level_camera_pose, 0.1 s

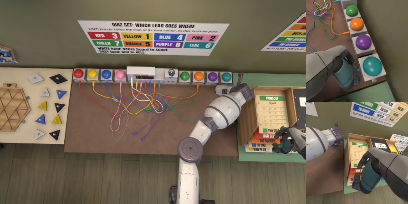R 580 893 5, -24 96 -17, 49 27 83, 10, tips 24 37 133, 26 80 135, 9 54 92. L 491 1191 366, 47 80 38, 86 -51 0, 0, tips 23 -45 133, 27 -69 137, 9 -55 79. Base. Camera 1236, 1 98 22, 100 -1 0
R645723251476596483549527583010t500500500i500500500m500500500 L623798342547580538586449500000t500500500i500500500m500500500 B500500500

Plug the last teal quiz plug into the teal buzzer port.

R645724252476596483549527583010i500500499m500501500 L623797344547580538586449500000t505481490i505521486m500499499
